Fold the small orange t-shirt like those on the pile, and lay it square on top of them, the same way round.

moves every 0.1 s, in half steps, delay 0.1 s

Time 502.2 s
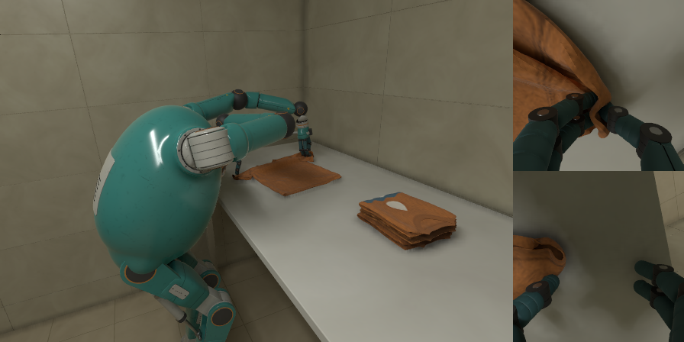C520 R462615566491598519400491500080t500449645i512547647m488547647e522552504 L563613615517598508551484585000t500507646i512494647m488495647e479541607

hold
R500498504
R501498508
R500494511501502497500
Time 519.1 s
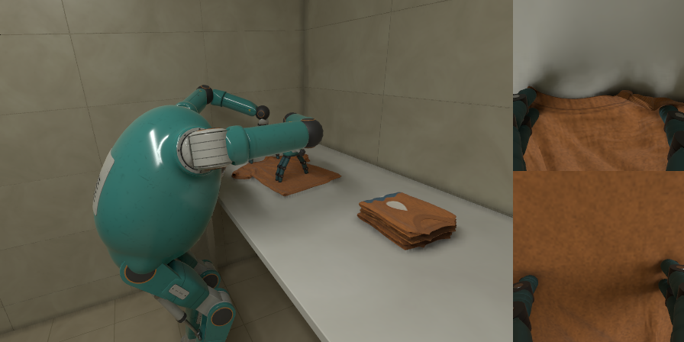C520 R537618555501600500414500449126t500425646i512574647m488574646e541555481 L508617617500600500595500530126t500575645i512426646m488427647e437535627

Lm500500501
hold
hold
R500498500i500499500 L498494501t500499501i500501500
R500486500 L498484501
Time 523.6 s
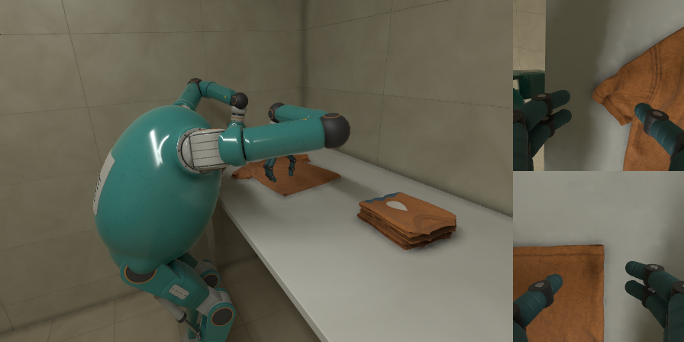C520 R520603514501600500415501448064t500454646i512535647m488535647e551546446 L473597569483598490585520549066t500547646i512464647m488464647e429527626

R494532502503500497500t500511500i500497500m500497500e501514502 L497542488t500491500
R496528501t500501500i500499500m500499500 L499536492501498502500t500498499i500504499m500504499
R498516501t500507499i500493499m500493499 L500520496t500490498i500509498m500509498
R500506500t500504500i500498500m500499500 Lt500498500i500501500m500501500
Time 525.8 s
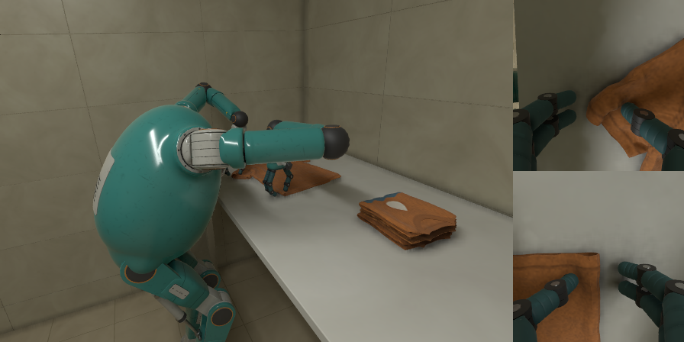C520 R518617513501600500415500448042t500469646i512529646m488529647e551553447 L472615566483598489584520551048t500533645i512468647m488468647e437532626

R500504500 L500504500
R500504500 L500504500
R500504500 L498504501
R500506500 L497504499
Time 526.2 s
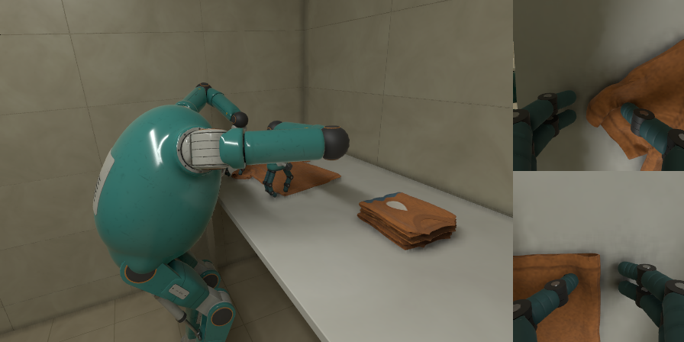C520 R518618513501600500415500448042t500469646i512529646m488529647e551554447 L472615566483598489584520551047t500533645i512468647m488468647e437532626

hold
hold
L500504500
hold
hold
Lt500501501
hold
hold
Lt500502501
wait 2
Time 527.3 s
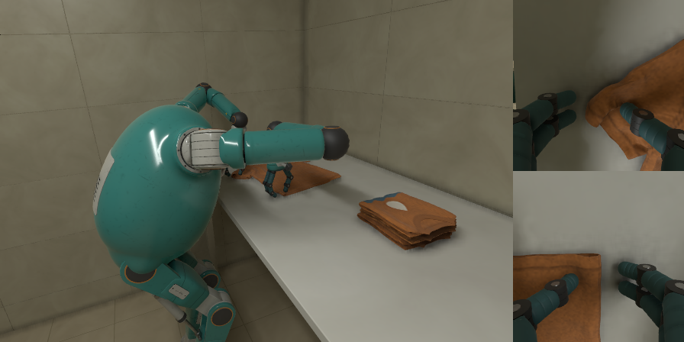C520 R518618513501600500415501448042t500470645i512529646m488529646e551554447 L472615566483598489584520551047t500532646i512468647m488468647e437532626

R500504500t500505500i500495500m500495500 Lt500495500i500505500m500505500
R503504501 L501504502
R503504503 Lt500495500i500505500m500505500
R503504501t500505500i500495500m500495500 L501502502t500495500i500505500m500505500
R503504501t500504500i500495500m500495500 L501502502t500495500i500505500m500505500
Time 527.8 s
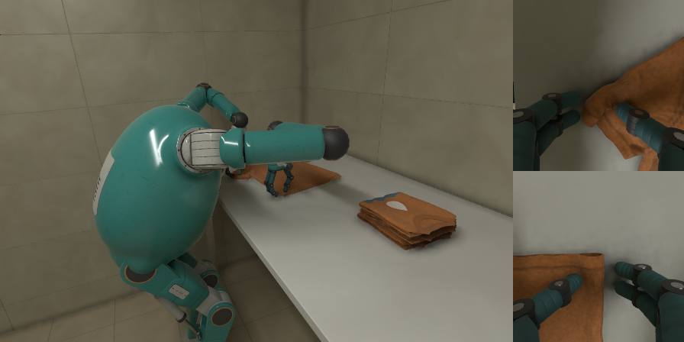C520 R519618514501600500415501448033t500474645i512524646m488525646e551554447 L472616566483598489584520551037t500527645i512473647m488473647e437533626

R503504501t500504500m500495500 L503502501500498500500t500495500i500505500m500505500
R503504501t500504500i500495500m500495500 L503504501t500495500i500505500m500505500
R503502501t500504500i500495500m500495500 L503504501502500499500t500496500i500505500m500505500
R503502501t500504500m500495500 L503502501t500496500i500505500m500505500
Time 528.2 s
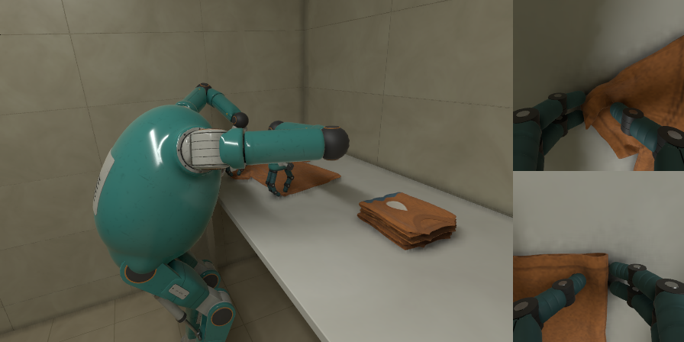C520 R520618514501600500415501448023t500478645i512519646m488519646e551554447 L473616566484598489583520552024t500520645i512479647m488479647e437533626

R503504501t500504500i500495500m500495500 L503502501t500496501i500505500m500505500
R503504503t500504500i500495500m500495500 Lt500496501i500505500m500505500
Rt500504500i500495500m500495500 L503504501t500496500i500505500m500505500
R503504501t500503501i500495500m500495500 L503504503t500495500i500505500m500505500
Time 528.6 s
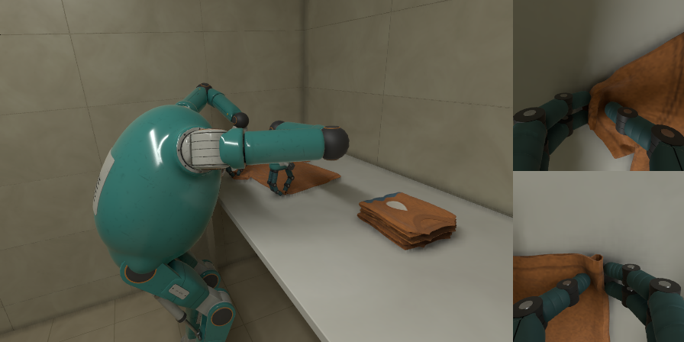C520 R521618515501600500415501448013t500483645i512513647m488513647e551554447 L474616567484598490584519551013t500515646i512485647m488485647e438533626

R503504501t500503501i500495500m500495500 Lt500495500i500505500m500505500
R503504501t500503501i500495500m500495500 L501502502502500499500i500505500m500505500
R503504501t500504500i500495500m500495500 L503504503t500496500i500505500m500505500
R503504501t500505500i500495500m500495500 Lt500496501i500505500m500505500
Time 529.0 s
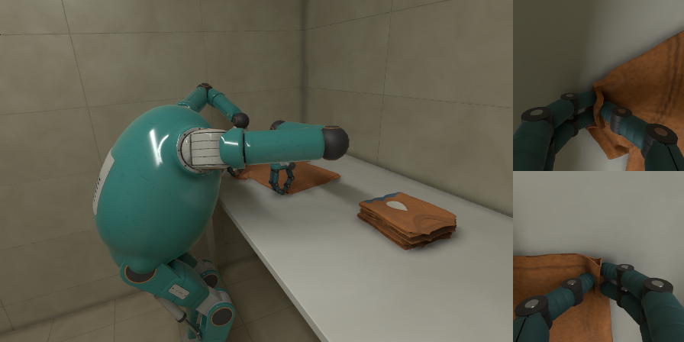C520 R521618515501600500415501448004t500487645i512508647m488508647e551554447 L474617567484598491584518552002t500509645i512490647m488490647e438533626

Ri500495500m500494500 Lt500496501i500506500m500505500
Rt500504501i500495500m500494500 Lt500496501i500506500m500506500
Rt500505498i500495498m500494498 Lt500499500i500507499m500507499
Rt500516492i500487493m500487493 Lt500497499i500505498m500504498
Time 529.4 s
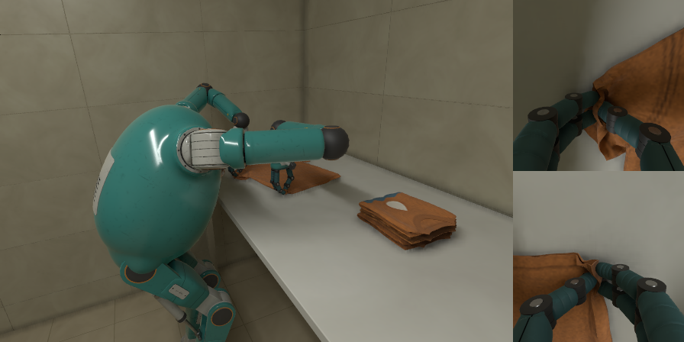C520 R522618515501600500415501448000t500489646i512504648m488505648e551554447 L474616567484598491584518552000t500506646i512492648m488493648e438533626

Rt500525486i500480489m500479488 Lt500487494i500512495m500511495
Rt500526485i500479489m500478488 Lt500478489i500519491m500518491
Lt500473483i500523487m500523488
hold
Lt500474484
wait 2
R500502500499500503500 L500498500
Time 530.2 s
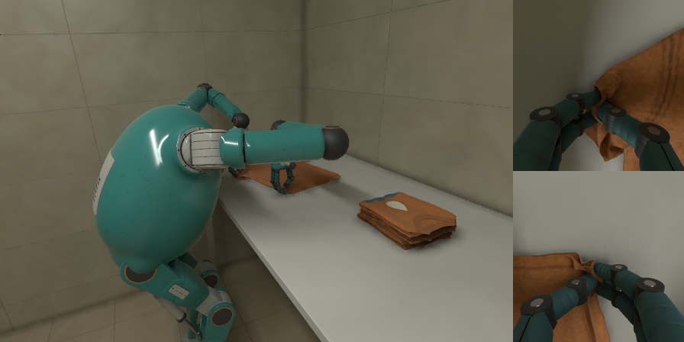C520 R522618515501600500415501448000t500491645i512502647m488503647e551554447 L474617567484598491584518552000t500505646i512494648m488494647e438533626

R500500500 L503494501
R500498500 L505490502
R501496502499500503500 L506486504
R503494501 L506484504498500501500
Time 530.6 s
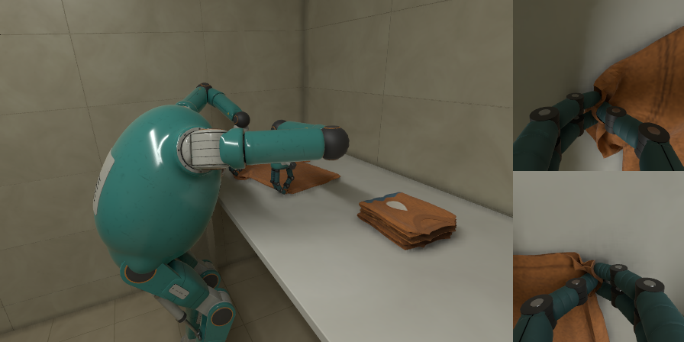C520 R522618515500600500415500447000t500491645i512502647m488503647e551554447 L475615568484598491584518551000t500505646i512494648m488495647e438533626

R503494501499500503500 L509482505
R505492502499500503500 L511480506
R506492504499500503500 L513480506
R506492504497500503500 L514480508
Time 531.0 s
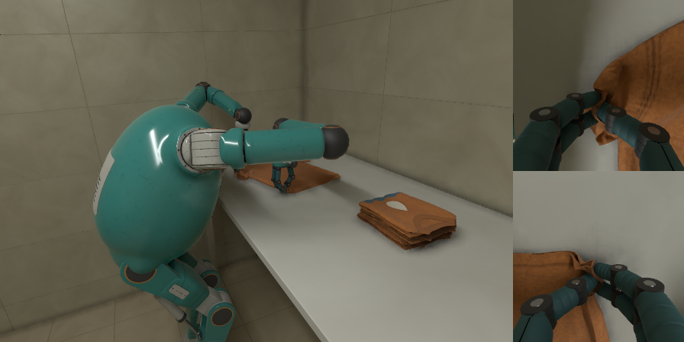C520 R523616516498600499415497448000t500491645i512502647m488503647e551554447 L477611569484598490584519551000t500505646i512494648m488495647e437531626

R506492504497500503500 L514478509
R506490504499500503500 L518476512499500503500
R507490506499500503500 L520478514
R509492505497500503500 L524478512
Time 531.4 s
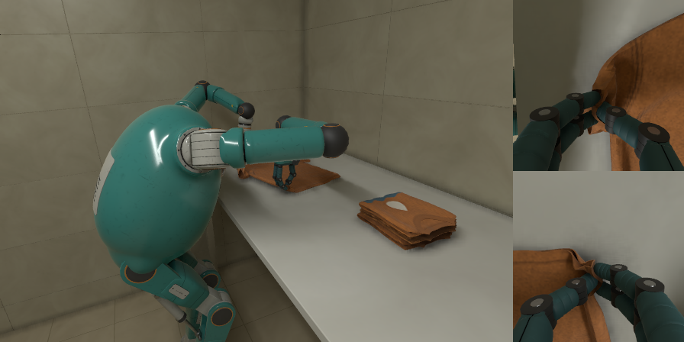C520 R524614517495600497415495448000t500491645i512502647m488503647e551553448 L480606571483598489583520551000t500505646i512494648m488495647e436530626

R511492506498500505500 L525480514
R511492506498500505500 L526482518
R511492506497500503500 L526482518499500503500
R511492506497500503500 L531484518
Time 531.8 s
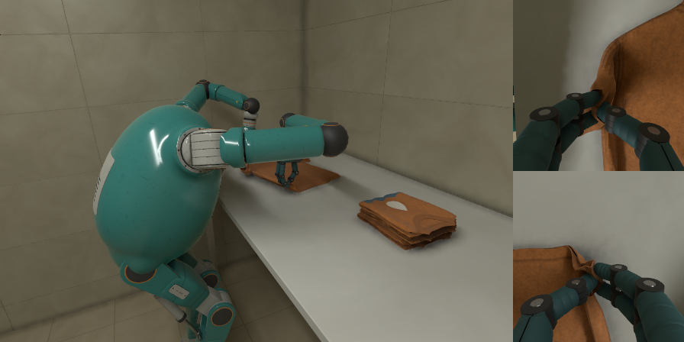C520 R526612518492600495415491448000t500491645i512502647m488503647e551552449 L486602575482598489583521551000t500505646i512494648m488495647e438529625

R514494508 L531488520
R514496508500500504500 L531490520
R512496508498500505500 L531492520
R512498508497500503500 L534498521498500501500e517498495
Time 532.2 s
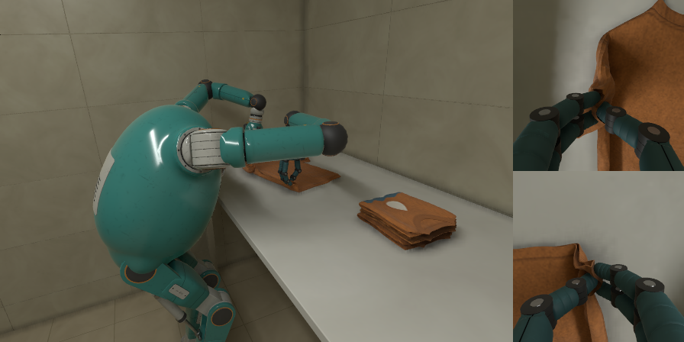C520 R529611520489599494415488448000t500491645i512502647m488503647e551552450 L493599579481598489583522551000t500505646i512494648m488495647e441529625

R512498508497500503500 L534502521e519498495
R514500508498500505500 L531502520e521502494
R514500508498500505500 L531506518501500502500e522506496
R511502506497500503500 L531510518e526508494
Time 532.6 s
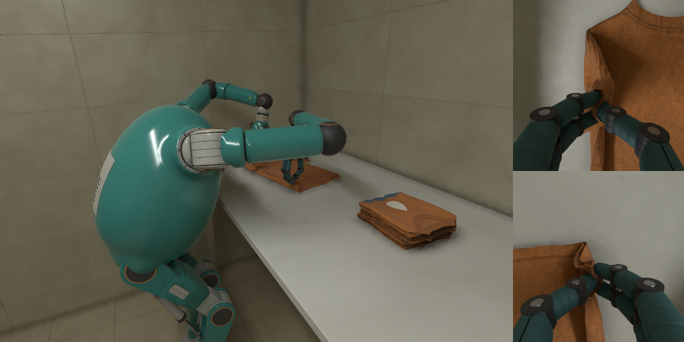C520 R532611521486599492416484448000t500491645i512502647m488503647e551552452 L500599583481597488583523551000t500505646i512494648m488495647e445529623

R511502506497500503500 L529512519e519502495
R511506506 L526514518e517504495
R511504506499500503500 L526514516500500500500
R509506505498500505500 L523518515
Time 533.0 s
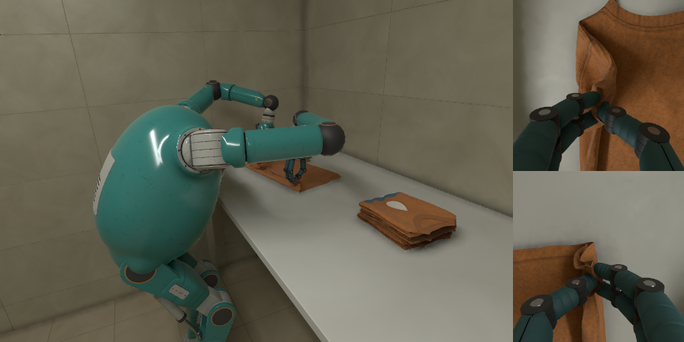C520 R534611523484598490416481449000t500491645i512502647m488503647e550553454 L506602587480597488583524551000t500505646i512494648m488495647e449530622

R509506505 L520518514
R507506506499500503500 L518520512498500501500
R506506504497500503500 L517520511
R505506502 L514520509
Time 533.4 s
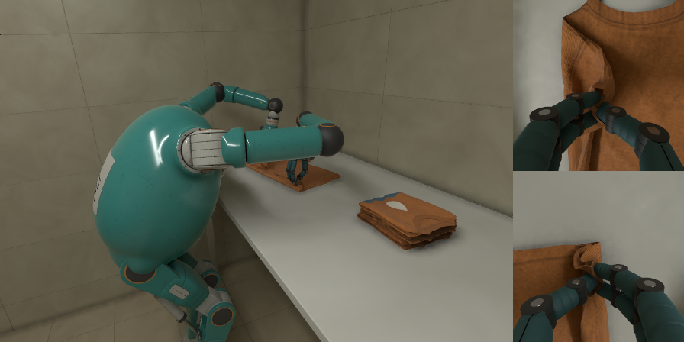C520 R536612524481598489417478449000t500491645i512502647m488503647e550554456 L511606590479597487583525551000t500505646i512494648m488495647e453532622

R505506502499500503500 L512518508
R505506502499500503500 L510518505500500500500
R503506503499500503500 L509518505
R503506503 L509516505
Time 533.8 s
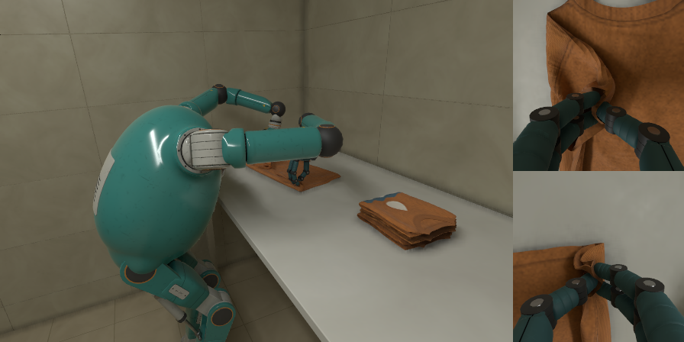C520 R537614524479597487417475449000t500491645i512502647m488503647e550555457 L513610591479597486583525550000t500505646i512494648m488495647e456535621

R503504501499500503500 L506512504501500502500
R503504501 L503510503
L503510501
hold
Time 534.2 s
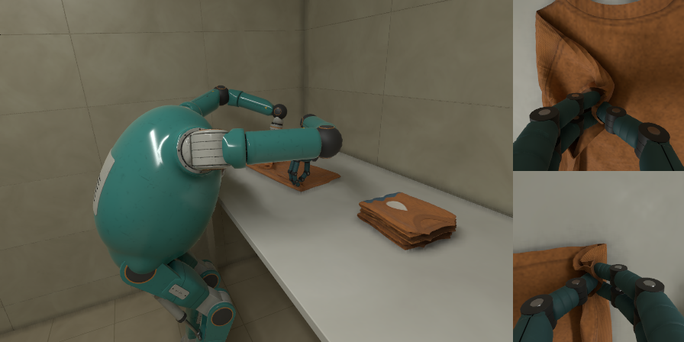C520 R537615525477596487418474449000t500491645i512502647m488503647e550556458 L514613592478597487582526551000t500505646i512494648m488495647e458536621

hold
R500500500
hold
Rt500525486i500481489m500480489 Lt500475485i500522488m500521489
R501500502501500497500t500515492i500491494m500491494 L503500501501500497500t500487491i500511493m500510493
R503500501502500495500t500494498i500512499m500511499 L505500502502500495500t500511498i500490498m500489498
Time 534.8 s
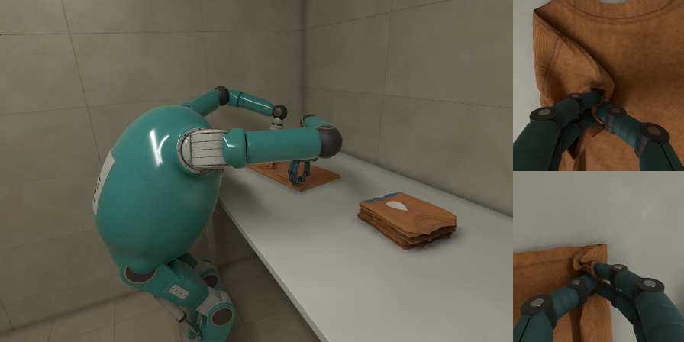C520 R537615525478597487418474449000t500491645i512502647m488503647e550556458 L515613592478597487582525551000t500505646i512494648m488495647e458537620

R503500501502502495500t500479500i500524500m500521499 L506500504502500495500t500527500i500480499m500479499
R503500501504502494500t500475501i500524501m500521500 L506500504502500495500t500529501i500478500m500477500
R503500503504500494500t500481502i500521501m500521501 L505500502504500494500t500522501i500478500m500478501
R503500503504500494500t500493500i500511500m500512500 L505500502504500494500t500509500i500488500m500488500
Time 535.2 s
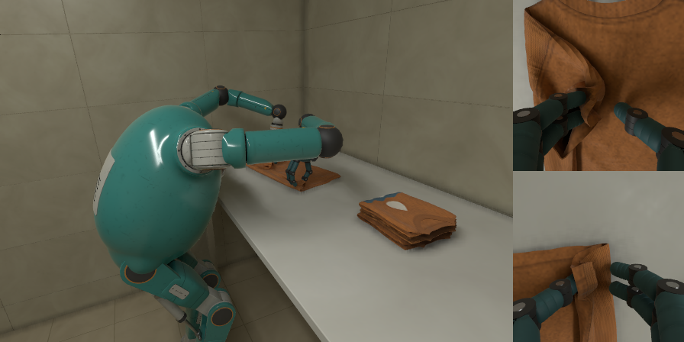C520 R538615525482598489416479449034t500472645i512523647m488522646e550556457 L516613593482598489583521551036t500529645i512476646m488476646e457536621

R503500503504500494500t500499500i500505500m500506500 L505500502504500494500
R503500501502500493500i500501500 L505500502503500492500m500498500
R504500500502500493500 L505500502503500492500
R503500501504500494500 L506500504504500494500
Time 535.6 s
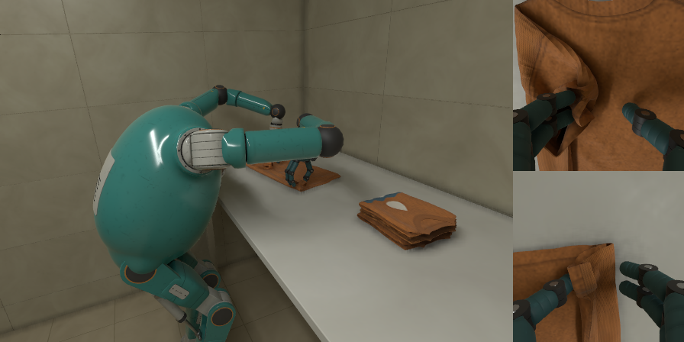C520 R539615526487599491416484449045t500468645i512531647m488530646e550555456 L517613593487599492584515551050t500534645i512467646m488467646e456536621

R503500501504500494500 L508500503502500495500
R503500501504500494500 L507500502502500495500
R503500503504500494500e500490496 L505500502504500494500
R503500503504500494500 L505500502504500494500
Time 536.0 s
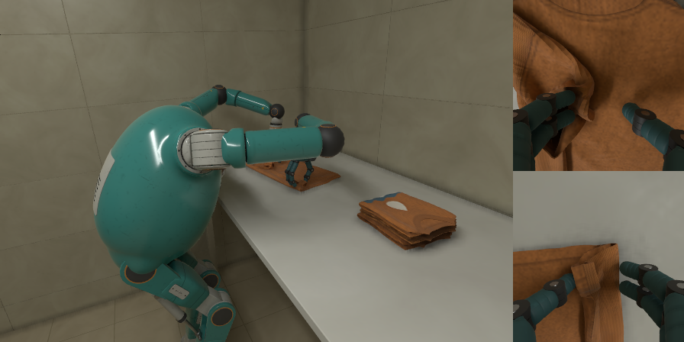C520 R539615526491599495415490448045t500468645i512531647m488530646e550555455 L519613594491599494585510552050t500534645i512467646m488467646e455536621

R503500501502500495500 L505500502504500494500
R503500501502500495500 L506502504502500495500
L503500503501500497500
hold
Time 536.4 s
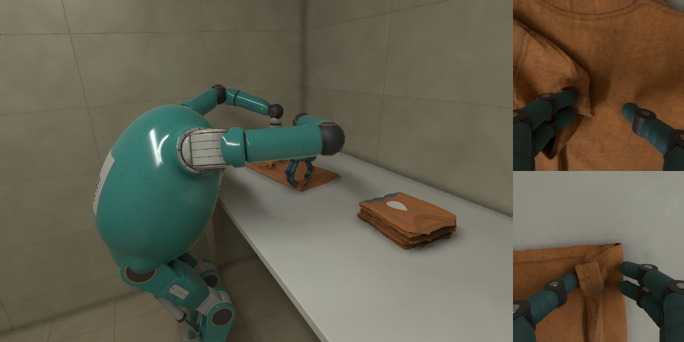C520 R540615527495600497415494448045t500468645i512531647m488530646e550553455 L520613595495600496585506552050t500534645i512467646m488467646e455535622

hold
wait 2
R505500502501500497500 L504500500502500499500
R508502503 L510500503501500497500
R510502505503500497500 L513500506503500497500
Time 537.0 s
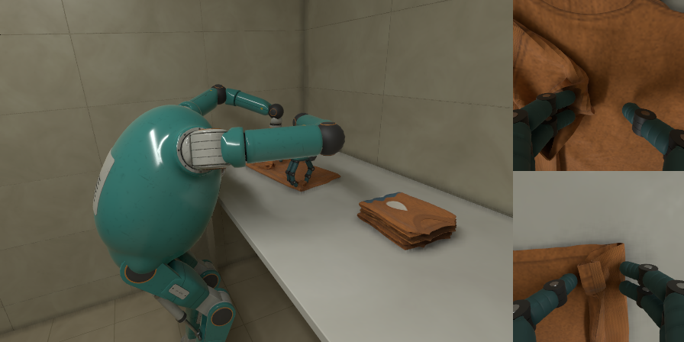C520 R541615527496600497415495448045t500468645i512531647m488530646e550553454 L521613595496600497585505552050t500534645i512467646m488467646e455535622

R511502506503500497500 L514500508503500497500
R512500508503500497500 L516500507503500497500
R513500510503500497500 L516502507503500497500
R514500509502500495500 L516502509503500497500
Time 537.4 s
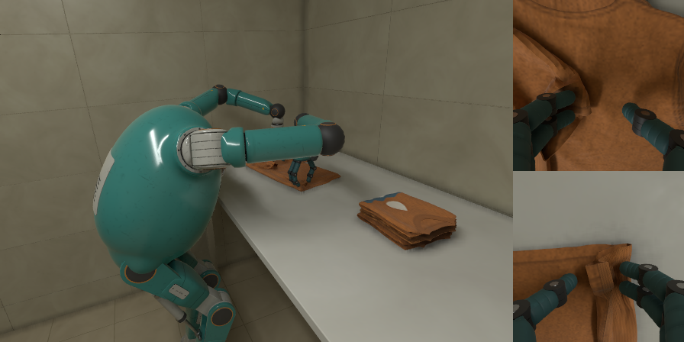C520 R543615529498600499415498448045t500468645i512531647m488530646e550553455 L524613596498600499585502552050t500534645i512467646m488467646e456535621

R516498509 L517500511
R517498511 L520496512501500497500
R517496511 L522494513
R514494509 L520494512
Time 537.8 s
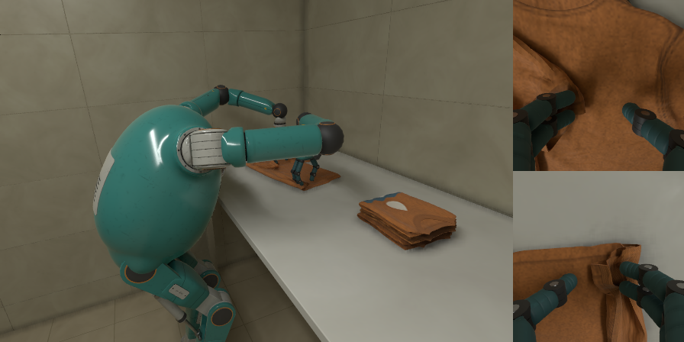C520 R547615531500600500415500448045t500468645i512531647m488530646e550553456 L528613599500600500585500552050t500534645i512467646m488467646e458536620

R511492506 L516492509
R508490503 L511490506
R505488502 L507486506
R503486501 L504484505
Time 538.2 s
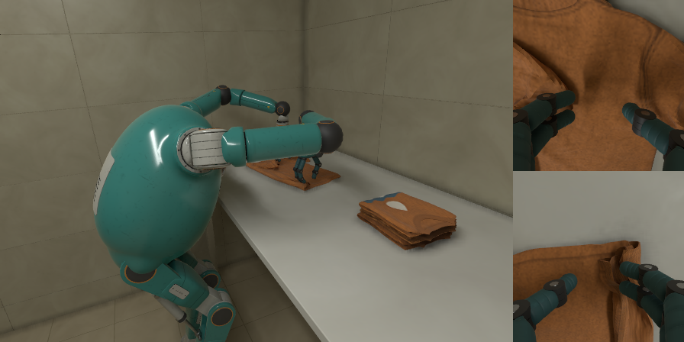C520 R549613532500600500415500448045t500468645i512531647m488530646e550552457 L531611601500600500585500552050t500534645i512467646m488467646e460536619

R503484501 L503484503
R504482499 L501482504
R504482499 L501480504e497484497
R504480499 L500478504
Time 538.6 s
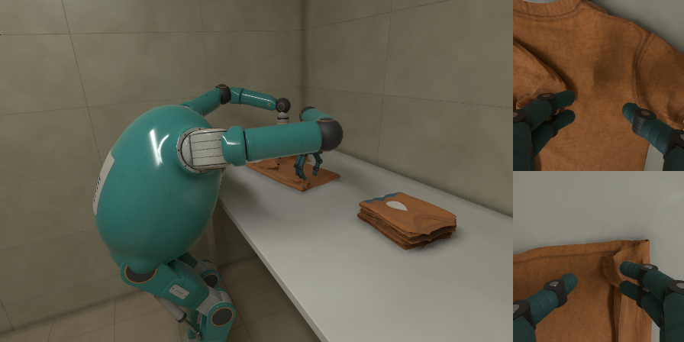C520 R550609532501600500415500448045t500468645i512531647m488530646e550551458 L532607601500600500585499552050t500534645i512467646m488467646e460535619

R504480499 L499478503
R502480499 L499480503
R501482497 L499480503
R501484497 L499480503
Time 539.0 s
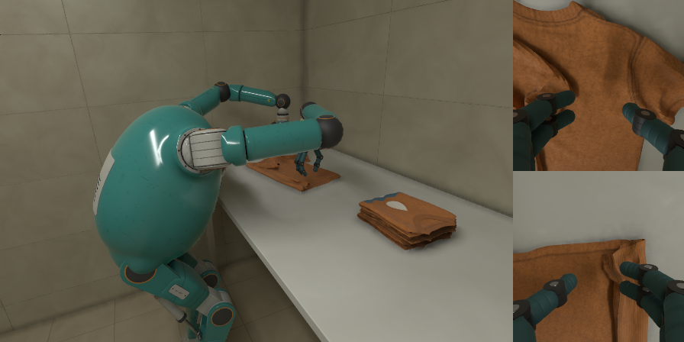C520 R551605532501600500414500448045t500468645i512531647m488530646e550549457 L531603602500600500585499552050t500534645i512467646m488467646e459532619

R500486500 L499484503
R500492500 L501492502
hold
R500500500
